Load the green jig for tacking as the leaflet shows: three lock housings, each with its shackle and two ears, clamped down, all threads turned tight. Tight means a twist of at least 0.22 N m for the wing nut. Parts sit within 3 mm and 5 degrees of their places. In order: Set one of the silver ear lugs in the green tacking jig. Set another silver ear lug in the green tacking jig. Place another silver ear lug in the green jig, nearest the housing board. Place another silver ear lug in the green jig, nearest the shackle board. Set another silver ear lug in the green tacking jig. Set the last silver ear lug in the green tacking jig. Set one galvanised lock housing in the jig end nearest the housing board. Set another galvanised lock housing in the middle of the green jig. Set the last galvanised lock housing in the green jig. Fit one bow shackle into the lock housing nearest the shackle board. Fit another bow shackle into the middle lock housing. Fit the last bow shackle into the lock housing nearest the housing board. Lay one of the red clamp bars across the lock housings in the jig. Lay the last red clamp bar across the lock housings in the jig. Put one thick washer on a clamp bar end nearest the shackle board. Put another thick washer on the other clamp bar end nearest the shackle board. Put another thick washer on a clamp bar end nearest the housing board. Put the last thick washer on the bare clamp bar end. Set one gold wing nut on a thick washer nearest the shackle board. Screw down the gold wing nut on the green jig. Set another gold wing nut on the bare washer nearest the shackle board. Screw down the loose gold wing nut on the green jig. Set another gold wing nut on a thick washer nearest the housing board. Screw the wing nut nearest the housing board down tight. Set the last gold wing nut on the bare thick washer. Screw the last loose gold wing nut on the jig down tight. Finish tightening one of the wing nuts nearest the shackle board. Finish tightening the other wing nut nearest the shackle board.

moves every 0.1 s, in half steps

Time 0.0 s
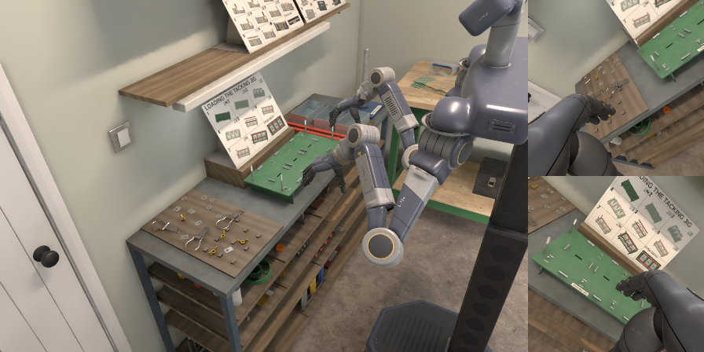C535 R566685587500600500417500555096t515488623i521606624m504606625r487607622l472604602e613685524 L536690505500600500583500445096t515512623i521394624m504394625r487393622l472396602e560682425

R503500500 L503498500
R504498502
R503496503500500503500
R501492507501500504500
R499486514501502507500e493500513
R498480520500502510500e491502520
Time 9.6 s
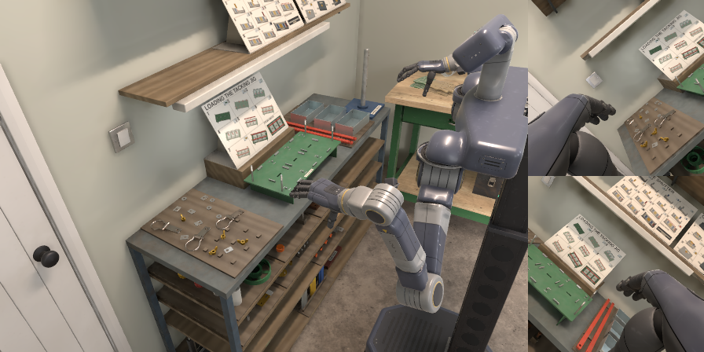C535 R639670631454587516417451528096t515488623i521606624m504606625r487607622l472604602e701707592 L521670452468588536558548434096t515512623i521394624m504394625r487393622l472396602e581707411

R502542499e501540502 L503542500e500542500
R502542499e500540503 L503540500e500542500
R502540499e500540503 L502540499e500542500
R502538499e501538504 L502538499e499538498
R502530499e505532509 L502530499e495534494
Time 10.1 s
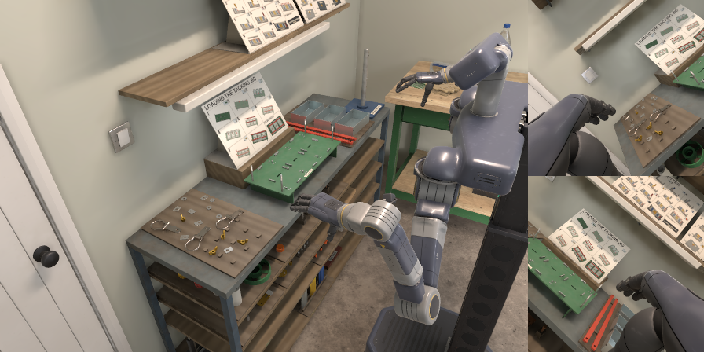C535 R639680631454587516417451528096t515488623i521606624m504606625r487607622l472604602e701719593 L521680452468588536558548434096t515512623i521394624m504394625r487393622l472396602e581719411

R502518499e505518509 L502518499e495520494
hold
R502500499500500500500
hold
hold
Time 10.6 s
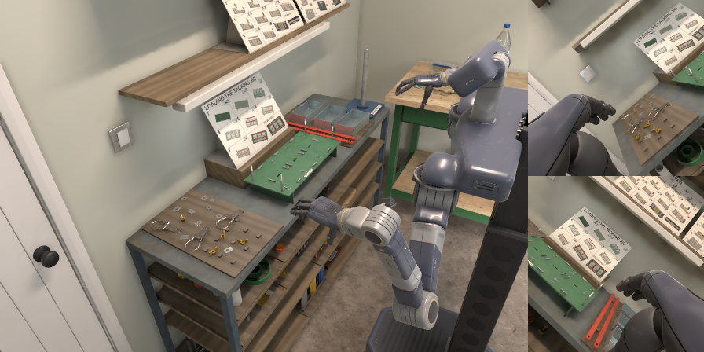C535 R639683631454587516417452528096t515488623i521606624m504606625r487607622l472604602e702721594 L521683452468588536558548434096t515512623i521394624m504394625r487393622l472396602e580721410

hold
E507497
E519493
E525491
E520493
hold
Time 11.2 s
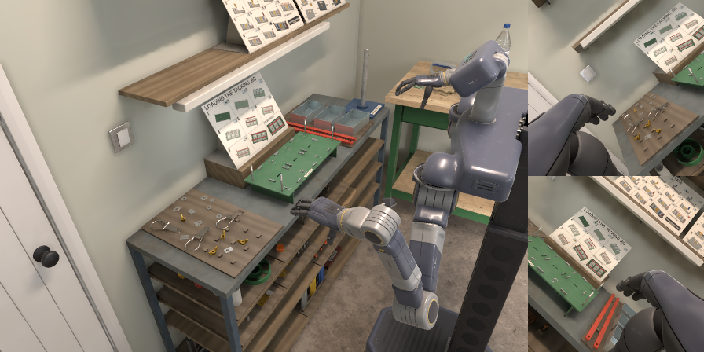C535 R639683631454587516417452528096t515488623i521606624m504606625r487607622l472604602e702721594 L521683452468588536558548434096t515512623i521394624m504394625r487393622l472396602e580721410

hold
hold
hold
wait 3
B505505495
B513512486
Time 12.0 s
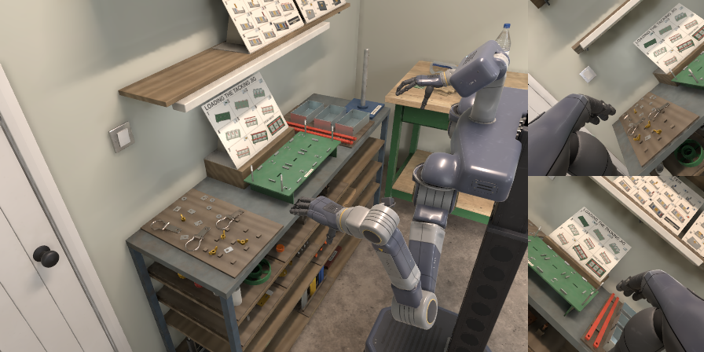C535 R640683631454587516418451529096t515488623i521606624m504606625r487607622l472604602e701721593 L520683453468587536557548434096t515512623i521394624m504394625r487393622l472396602e579721410

B523520477
R489500498 B531527470
B538533463
B543537457
B547540453
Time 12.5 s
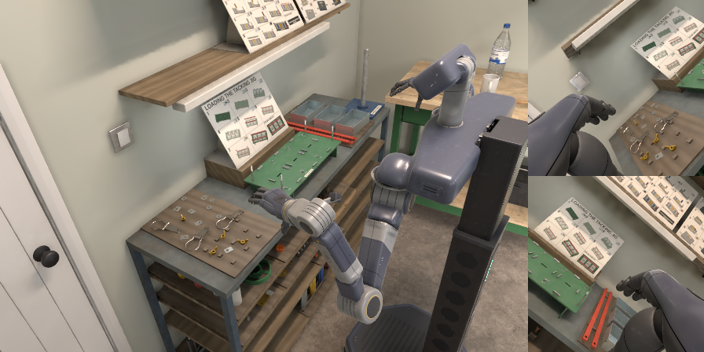C535 R632683629457587522422451539096t515488623i521606624m504606625r487607622l472604602e690721584 L489683468473588540548548427096t515512623i521394624m504394625r487393622l472396602e546721417

B549542451
B550542451
B549541452
B545539455
B540535459
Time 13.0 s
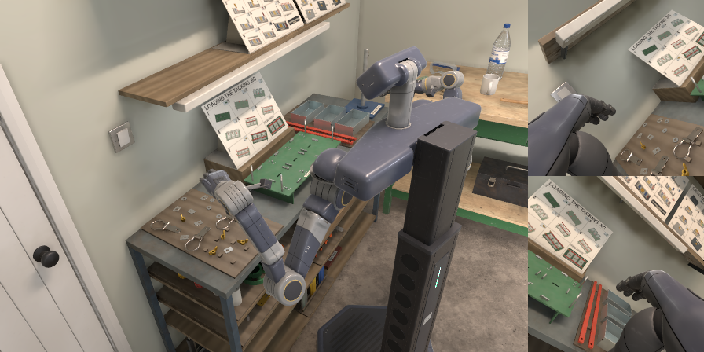C535 R621683627462588529430452553096t515488623i521606624m504606625r487607622l472604602e670721572 L452684495481588544534548419096t515512623i521394624m504394625r487393622l472396602e499721435

B534530466
B527524473
B519517481
B510509489
hold
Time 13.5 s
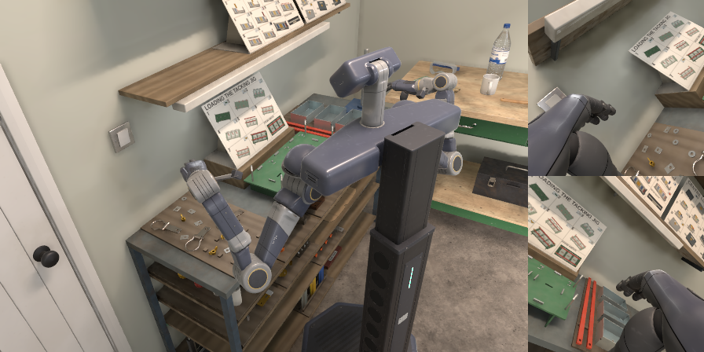C535 R616683627464588532434452558096t515488623i521606624m504606625r487607622l472604602e660721568 L438684508485588546528548417096t515512623i521394624m504394625r487393622l472396602e476721447

hold
hold
hold
hold
hold
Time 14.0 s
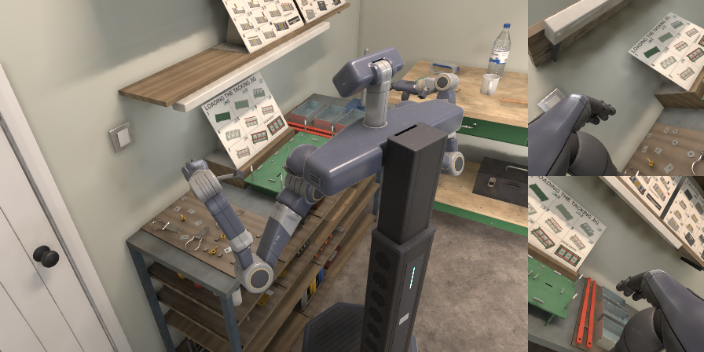C535 R617683627464587532435452558096t515488623i521606624m504606625r487607622l472604602e660721568 L439683508485588546528548417096t515512623i521394624m504394625r487393622l472396602e476721447

hold
hold
hold
Lm500501500
Li498500500m500515500r500508501l500501501
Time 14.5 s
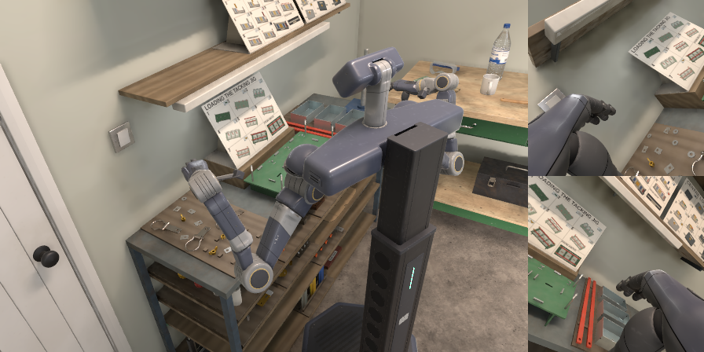C535 R617683627464587532435452558096t515488623i521606624m504606625r487607622l472604602e660721568 L439683508484588546528548417096t515512623i521394624m504395625r487393622l472396602e476721447

Li496500500m500547485r500538496l502520507
Li495500500m501555465r502563471l505552498
Lm502541453r502553450l507562471
Li498500500m502517465r502526452l505541452
Lm501505483r501504473l502514462
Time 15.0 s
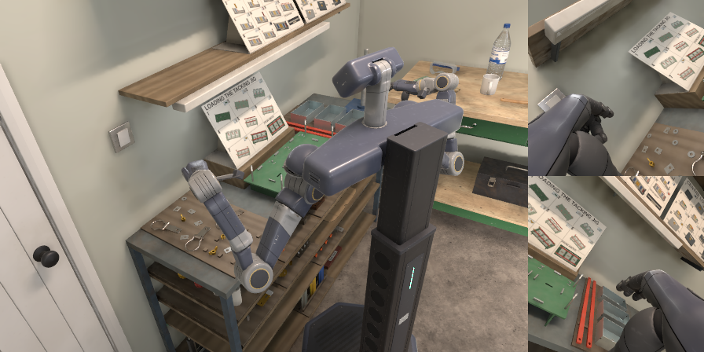C535 R617683627464587532435452558096t515488623i521606624m504606625r487607622l472604602e660721568 L439683508484588546528548417072t515512623i516395624m506456577r489460572l479462569e476721447

Ll500500483
Ll500499496
L497508501t500492501i500508501m500500499r500500499l501499498
L489524505t500488501i500511501r500500499
L478544512497502498500t500487501i500513501
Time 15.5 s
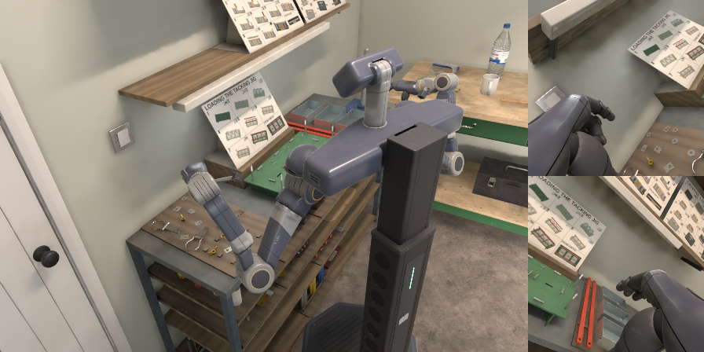C535 R617683627464587532435452558096t515488623i521606624m504606625r487607622l472604602e660721568 L438686509485588546528548417061t515505624i516402625m506456574r490460567l479461560e477723448

L465562520492506497500t500489497i500513491l500500499
L457578525485510497500t500489491i500514486
L455588528479512496500t501487483i501512484
L452592528477514495500i501510490e490500512
L451592530474516495500t501489491i501509496
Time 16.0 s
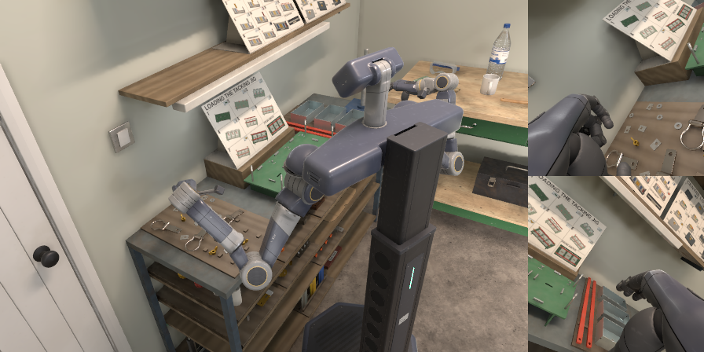C535 R617683627464587532435452558096t515488623i521606624m504606625r487607622l472604602e660721568 L425710516494595531520532407029t517485608i516425608m506456574r490460566l479461560e477727454

L451592530472516496500t499497498i500502498
L453592531472516496500t500488497i501508497m500500498r500500498l500499498
L451592530473516497500t500497499i500501500m501500500r500501500l501500500
L451592530477516499500t501498499i500501501m500500501r500500501l500500501
L455588528478512500500t500501500i500502501m500500501r500500501l500500501e473484523
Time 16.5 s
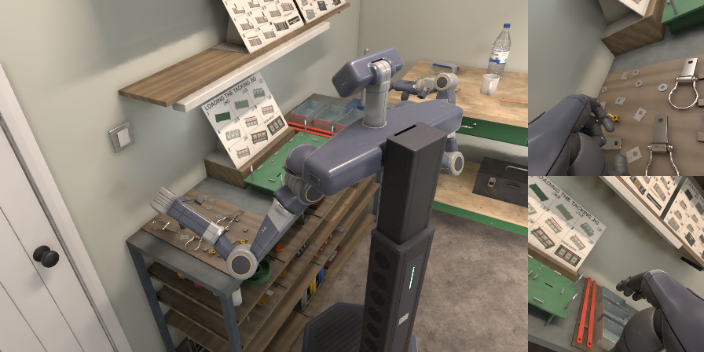C535 R617683627464588532435452558096t515488623i521606624m504606625r487607622l472604602e660721568 L412736524501600507505507400019t517477606i517430607m507456574r490460566l479461560e469723460

L459582526483510501500t501492497i502510496m500500497r500499498l500500498e476484522
L465568520489506502500t500500501i500499500m499500500r500499500l501500500
L475550517t500502501m500500501r500500501
L484530509499500502500r500500501l500500501
L496512502
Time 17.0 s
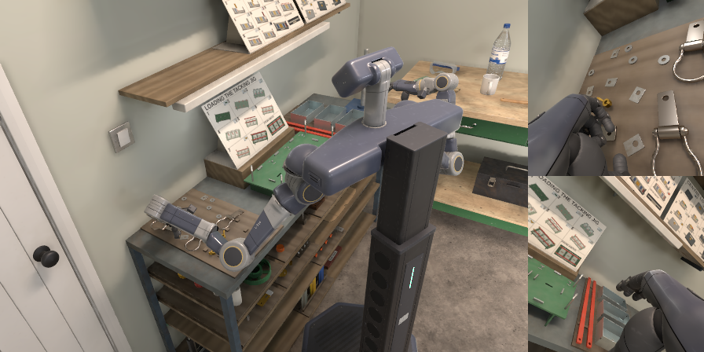C535 R617683627464588532435452558096t515488623i521606624m504606625r487607622l472604602e660721568 L405750528501600500501500400018t517476606i517430607m506456574r490460566l479461560e464721465

hold
L501498498
hold
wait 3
L501496498
hold
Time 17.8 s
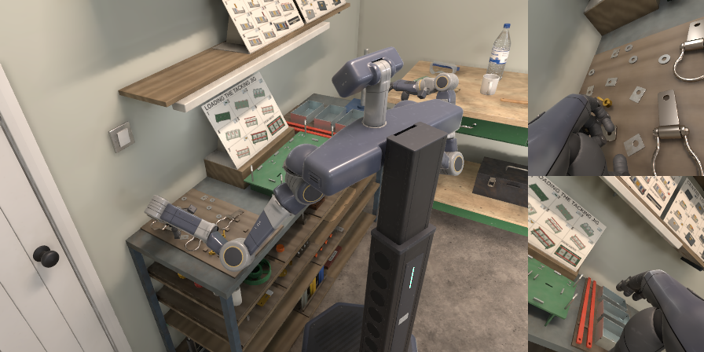C535 R617683627464587532435452558096t515488623i521606624m504606625r487607622l472604602e660721568 L404751528500600500502500400019t517477606i517430607m506456574r490460566l479461559e464721465

hold
hold
L506508502500502500500
L508520503500504500500
L506530502500504500500
L504534501
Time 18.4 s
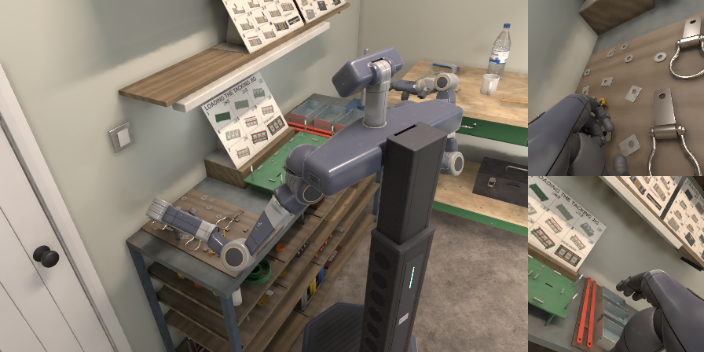C535 R617683627464587532435452558096t515488623i521606624m504606625r487607622l472604602e660721568 L405754529500600500499500400019t517477606i517430607m506456574r490460566l479461559e465722466

L504530498
L502520497
L501508498
hold
hold
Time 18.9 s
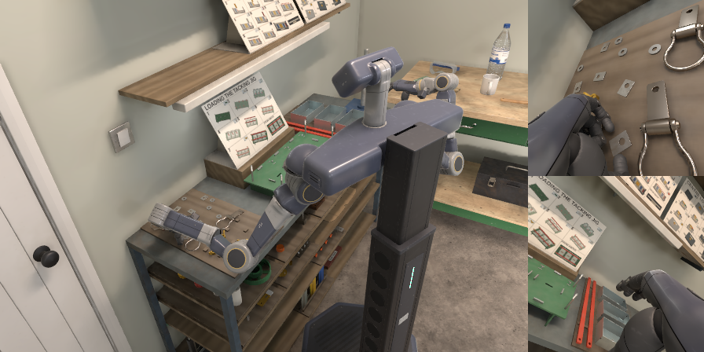C535 R617683627464587532435452558096t515488623i521606624m504606625r487607622l472604602e660721568 L406759529500600500499500400019t517477606i517430607m506456574r490460566l479461559e467724467

hold
Lt500495500i500504501
hold
Lt501496500i501505500
Lt501498500i501505500
Li501505500
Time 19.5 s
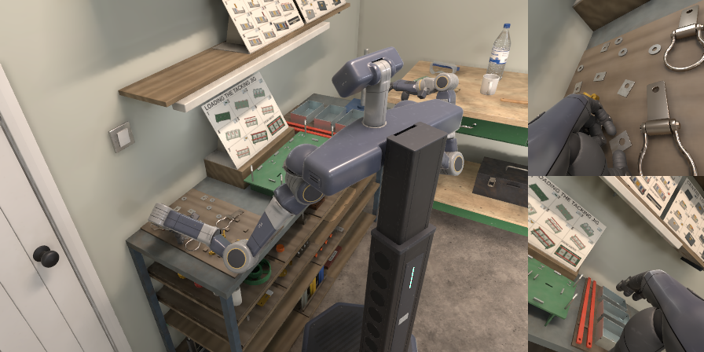C535 R617683627464587532435452558096t515488623i521606624m504606625r487607622l472604602e660721568 L406759529500600500499500400011t518472607i518436608m506456574r490460566l479461559e467724467

Lt500498500i500505500
Lt500497500i500505500
Lt500496500i501505500
Lt500496500i501505500
Lt500496500i501505500
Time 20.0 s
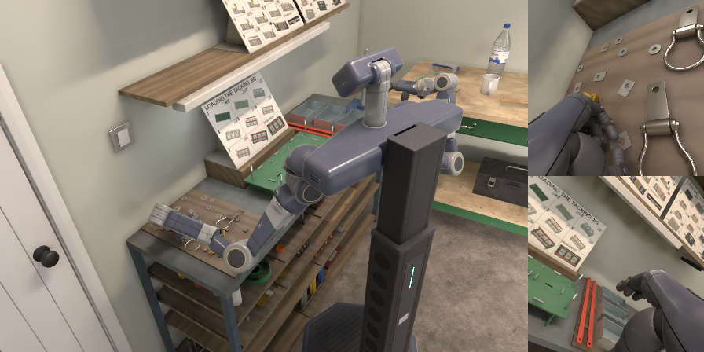C535 R617683627464587532435452558096t515488623i521606624m504606625r487607622l472604602e660721568 L406759529500600500499500400002t518467607i519443608m506456574r490460566l479461559e467724467

Lt500497500i500505500
Lt500497500i500505500
Lt500497499
Lt500497499i500502499
L501494498t500496500
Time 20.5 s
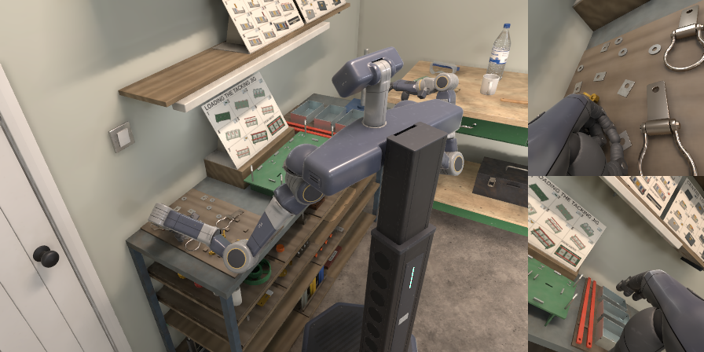C535 R617683627464587532435452558096t515488623i521606624m504606625r487607622l472604602e660721568 L406759529500600500499500400000t518463606i519449608m506456574r490460566l479461559e467724467

L501486498t500496500
L501476498t500496500
L501468498t500500499
L507454504t500498498i500503498m500500498r500500498l500500499
L516436515i501503498m500500497r500500497l500500497e484482495
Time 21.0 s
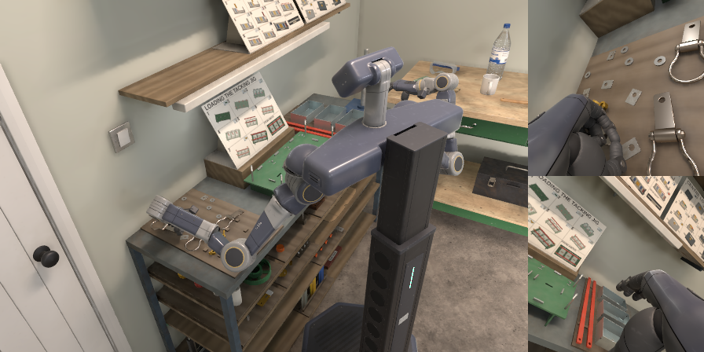C535 R617683627464588532435452558096t515488623i521606624m504606625r487607622l472604602e660721568 L406750530500600500499500400000t517460606i519449608m507456573r490460565l478461559e465722466

L530426532500496500500m500500497r500500497l501500497e485482497
L543424548500492500500m500500497r500500497
L556430561500488500500m500500497r500499498l500499498
L561440567500486500500r500499498
L565450572500484500500
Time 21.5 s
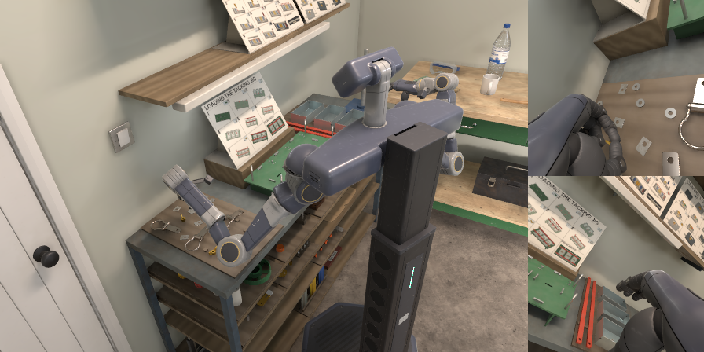C535 R617683627464588532435452558096t515488623i521606624m504606625r487607622l472604602e660721568 L420732545500600499509499400000t517460606i520449607m507456569r490459561l478460555e462720469

L567458576500482500500m500500499
L569466577501482498500e487494534
L571470578501480498500e485490538
L571474578500478500500
L571478578502478501500
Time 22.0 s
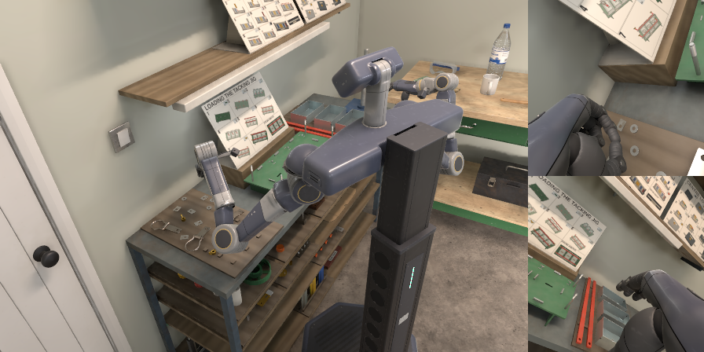C535 R617683627464588532435452558096t515488623i521606624m504606625r487607622l472604602e660721568 L438723567500600499527499404000t517460606i520449607m507456568r490459561l478460555e458718479

L572482579502478501500
L572484579501476498500
L572486579501476498500t500499499i500502499e490476580
L572488579500476500500e494472585
L572490579500474500500e504472592
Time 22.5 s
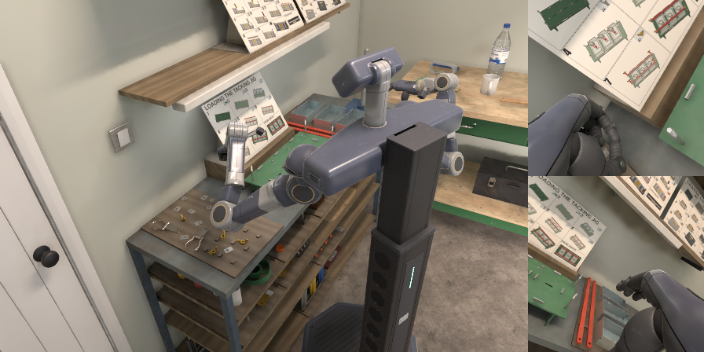C535 R617683627464588532435452558096t515488623i521606624m504606625r487607622l472604602e660721568 L458720589500600499548499412000t517461606i519449607m507456568r490459561l478460555e456713500

L574494580500474500500e514472595
L573496582502476501500e523472596
L571498581503478499500e532474596
L572500579503478499500e542474592
L572502579500478500500e550470591
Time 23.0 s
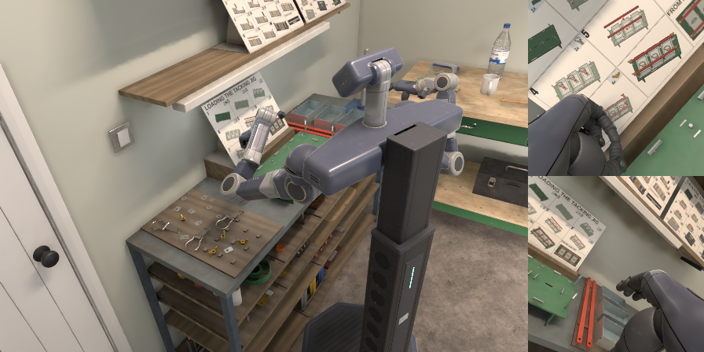C535 R617683627464587532435452558096t515488623i521606624m504606625r487607622l472604602e660721568 L478720612500600500566500425000t517461605i519449607m507456568r490459561l478460555e463705526

L571506578500480500500e558470586
L571510578502480501500e565472579
L571512578502482501500e573470575
L571516578502484501500e581468570
L571522578503486499500i500502499
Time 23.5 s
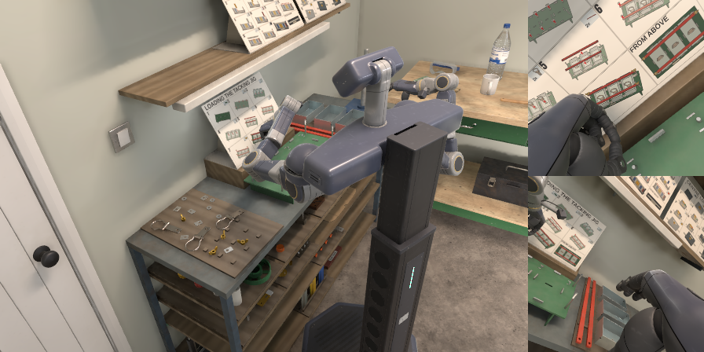C535 R617684627464588532435452558096t515488623i521606624m504606625r487607622l472604602e660721568 L497723634500600499578500437000t517461605i519449607m507456568r490459561l478460555e482697548

L570528575501488498500
L563536568500490500500
L552546559502494501500
L536550540
L517548518503500499500
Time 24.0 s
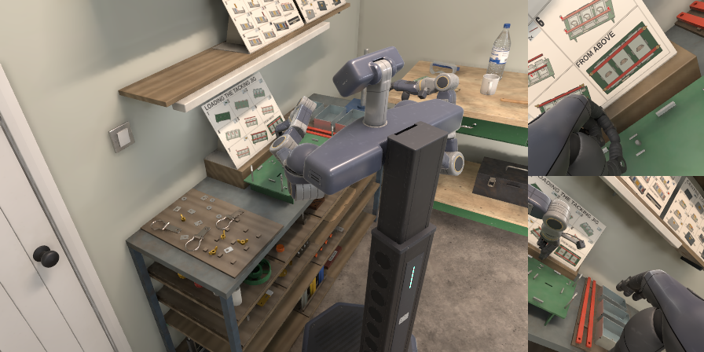C535 R618684627464587532435452558096t515488623i521606624m504606625r487607622l472604602e660721568 L512735650500600499582500442000t517461605i519449607m507456568r490459561l478460555e507690559

L502534504
L498516499
hold
L501498496
hold
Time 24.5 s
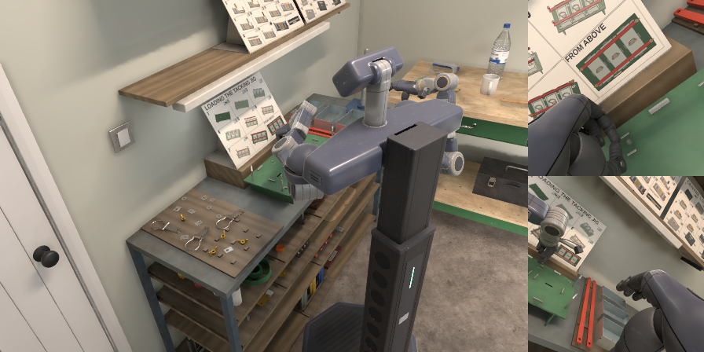C535 R617683627464587532435452558096t515488623i521606624m504606625r487607622l472604602e660721568 L512738650500600500582500442000t517461605i519449607m507456568r490459561l478460555e509691559

hold
hold
hold
L497498493
hold
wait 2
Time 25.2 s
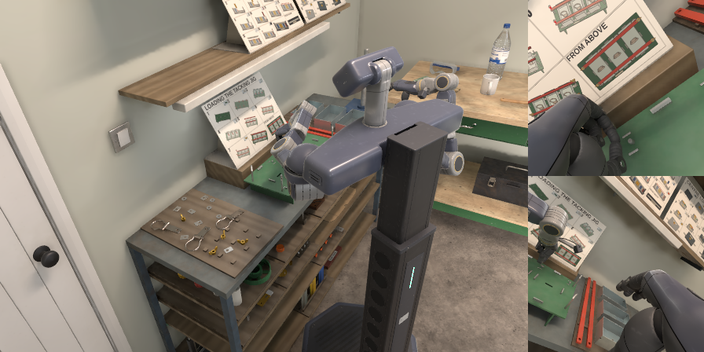C535 R617683627464587532435452558096t515488623i521606624m504606625r487607622l472604602e660721568 L511738650500600500582500442000t517461605i519449607m507456568r490459561l478460555e508692559

L496496481
L490494460t500503501i499496500m500500501r500500501l501500501
L483492438500506500500t500510502i498485501m500500502r500501503l501501502e426538470
L480488422500512500500t499518501i497478500m500499504r500502504l500501504
L475488407498520499500t500516501i498482500l500501503
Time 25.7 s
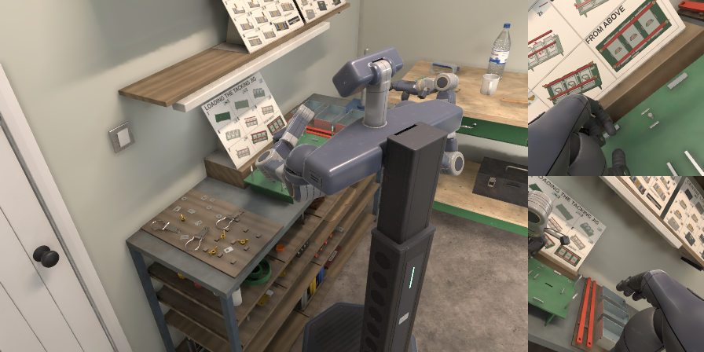C535 R617683627464587532435452558096t515488623i521606624m504606625r487607622l472604602e660721568 L508736636500600500578501437015t517474607i517432608m507456571r490460564l479461558e493700552

L472486397498528499500t499511500m500500504r500500502
L468486392498536499500t500504499l500500501e413546418
L466486391500540500500i500499500r500499501e418540410
L462486394500544500500e427536404
L461488395498548499500e437534396
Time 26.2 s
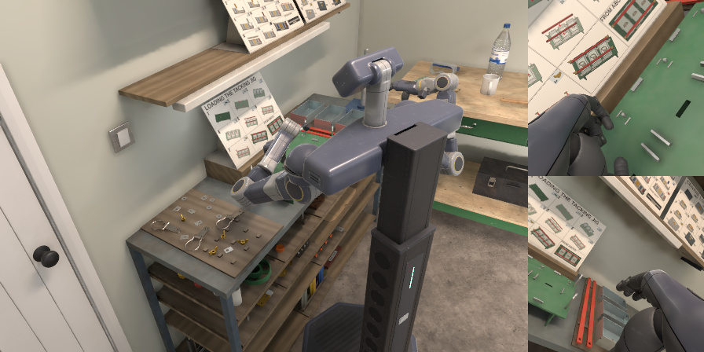C535 R617683627464587532435452558096t515488623i521606624m504606625r487607622l472604602e660721568 L499733608500600501551501414024t517480606i517426608m507456574r490460566l478461560e471713529

L459490399497550501500
L458490400497552501500
L456490404498552499500
L455490405498552499500
L452490406498552499500e486512390
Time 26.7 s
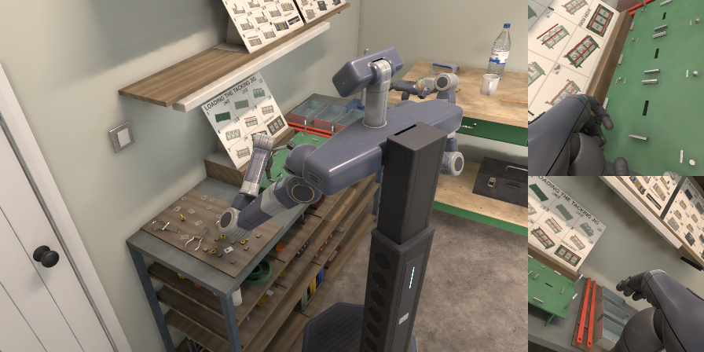C535 R617683627464587532435452558096t515488623i521606624m504606625r487607622l472604602e660721568 L487730582500600500506500400024t517480606i517426608m507456574r490460566l478461560e461721499

L449492406500552500500e495506396
L446492407500550500500
L442494406498548499500
L438494409498546499500
L435494409498544499500
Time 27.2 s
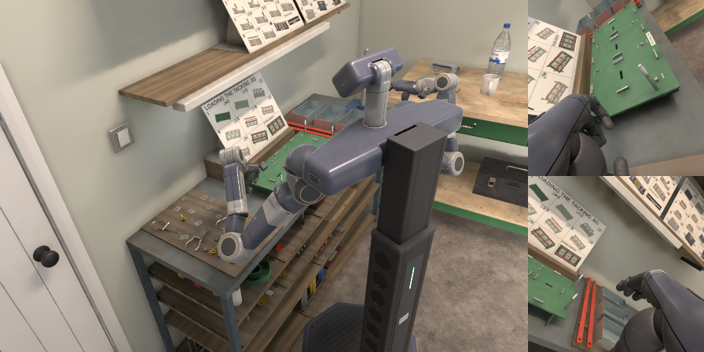C535 R617683627464587532435452558096t515488623i521606624m504606625r487607622l472604602e660721568 L472728557500600501462500408024t517480606i517426608m507456574r490460566l478461560e463723474

L433496410498540499500
L431498411498536499500e500480452
L431498419498528499500e491462444
L434498425497520501500e488452442
L448498441497512501500e492454451
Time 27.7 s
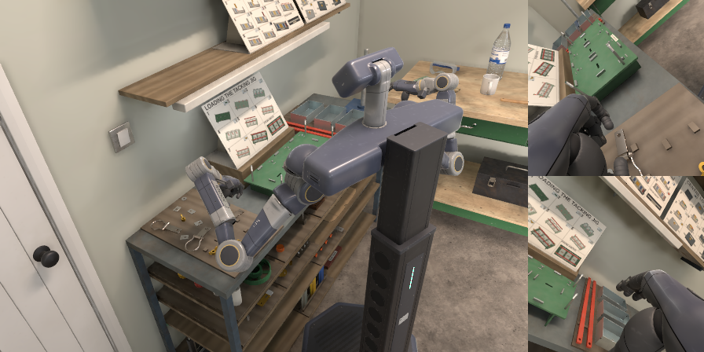C535 R617683627464587532435452558096t515488623i521606624m504606625r487607622l472604602e660721568 L455728535500600500439500421024t517480606i517426608m507456574r490460566l478461560e463716459

L463498459e498470467
L479498477e498486484
L494500491
hold
hold
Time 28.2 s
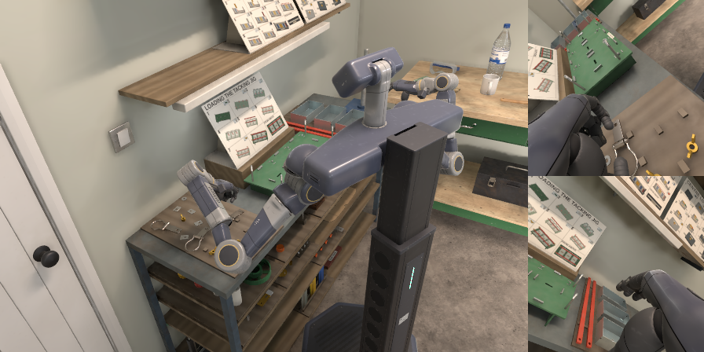C535 R617683627464588532435452558096t515488623i521606624m504606625r487607622l472604602e660721568 L451728531500600499438500422024t517480606i517426608m507456574r490460566l478461560e463712454

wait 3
L502500501
hold
L503500499
hold
hold
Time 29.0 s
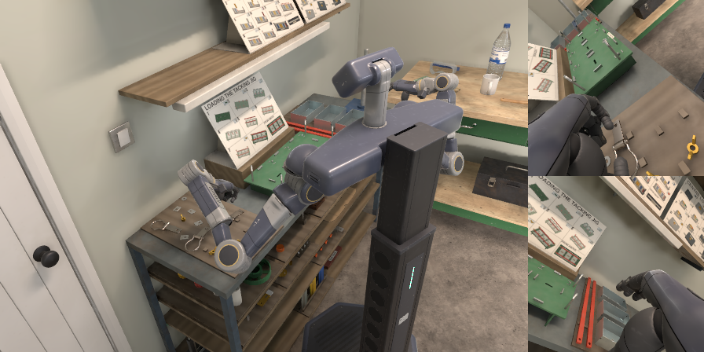C535 R617683627464587532435452558096t515488623i521606624m504606625r487607622l472604602e660721568 L451728532500600499438500422024t517480606i517426608m507456574r490460566l478461560e463712454

B500500497
B500500487
B499500472
B499500456
B499500443
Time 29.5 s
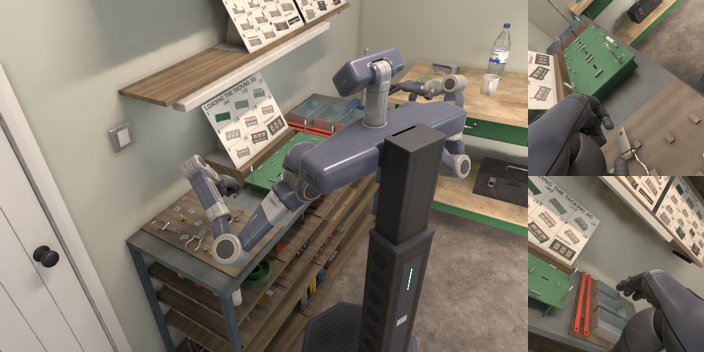C535 R627683623467588535439452563096t515488623i521606624m504606625r487607622l472604602e665721561 L454728541500600499432500427024t517480606i517426608m507456574r490460566l478461560e460712463

B499501435
B498501432
B498500434
B499500441
B499500451
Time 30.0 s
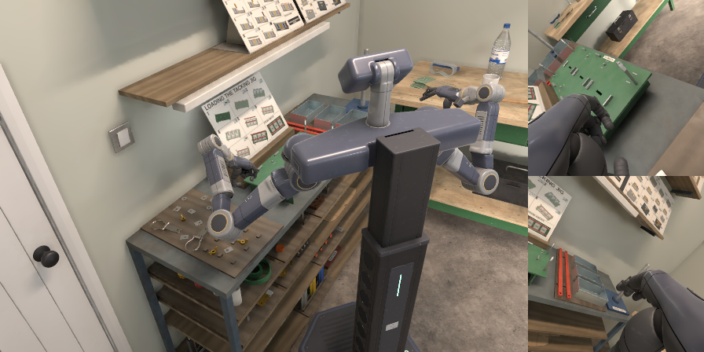C535 R656683606476587542456451576096t515488623i521606624m504606625r487607622l472604602e678721536 L468728568500600499416500445024t517480606i517426608m507456574r490460566l478461560e455712491

B499500465
B499500482
hold
hold
hold
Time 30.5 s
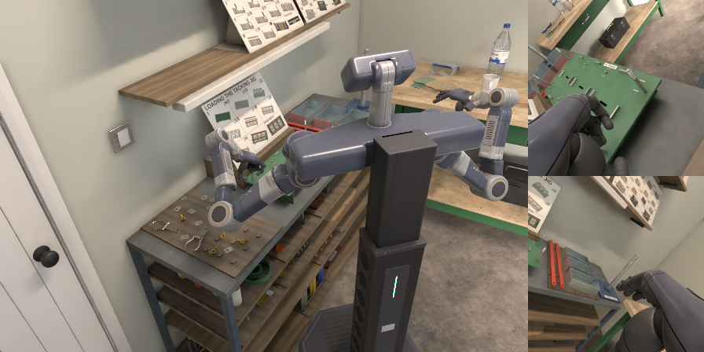C535 R663683600479587544461451578096t515488623i521606624m504606625r487607622l472604602e680721529 L473728574500600499413499451024t517480606i517426608m507456574r490460566l478461560e454712498

hold
hold
L485506491
L465512481
L445520471
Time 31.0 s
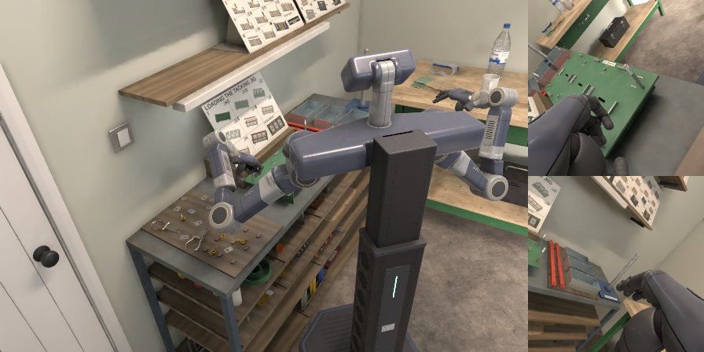C535 R663683600479587544461452579096t515488623i521606624m504606625r487607622l472604602e680721529 L470729573500600499413500451024t517480606i517426608m507456574r490460566l478461560e455713496

L427528465
L414534458e504496472
L409536455e499490473
L407536455e498488479
L407536455e496486489
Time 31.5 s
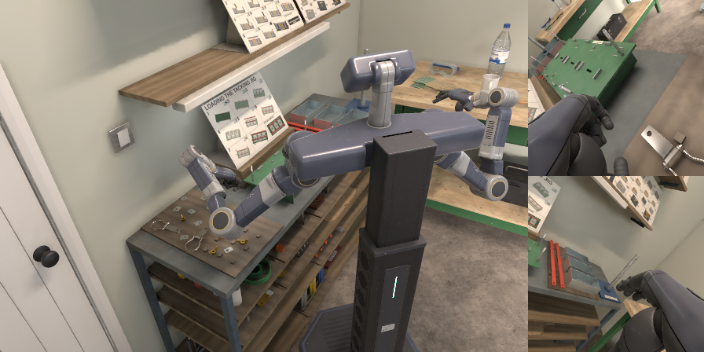C535 R663683600479587544461452578096t515488623i521606624m504606625r487607622l472604602e680721529 L447739562500600500413500451024t517480606i517426608m507456574r490460566l478461560e456712490

L405536455500498502500e493484495
L407534455e488480500
L414532458e484476507
L422530462e485474513
L439524469
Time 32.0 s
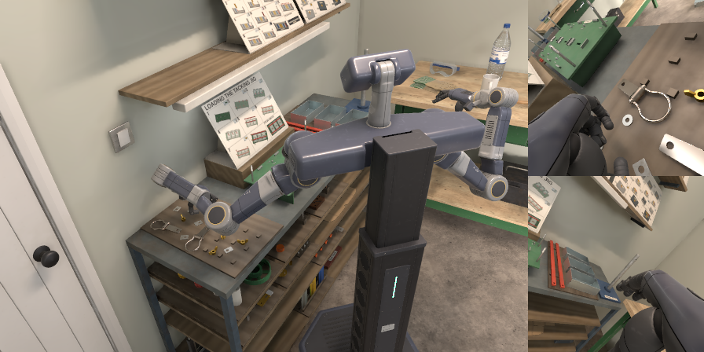C535 R663683600479587544461452578096t515488623i521606624m504606625r487607622l472604602e680721529 L423748551500600500413500450024t517480606i517426608m507456574r490460566l478461560e452706491

L459514480
L480506488
hold
hold
hold
